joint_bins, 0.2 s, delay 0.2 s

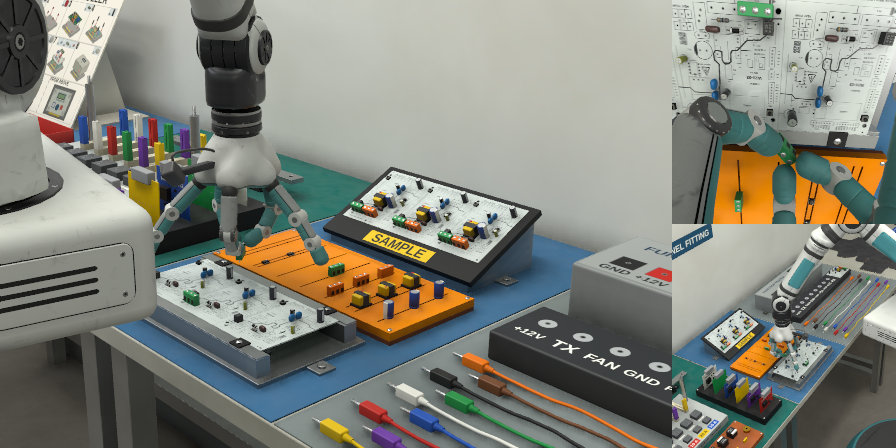R joints -42 42 106 0 32 -9, 443 345 51, 0 0 -100, 63 78 0, 17, tips 0 -16 133, 105 -34 135, 10 13 133, -10 14 133, -105 -34 135. Torso joints 736. Base. Camera -56 -691 488, 50 80 -33, 85 -52 1

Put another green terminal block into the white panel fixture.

115 124 135 127 125 89 22 128 128 128 128 128 128 128 128 128 128 128 128 128 128 128 128 128 128 128
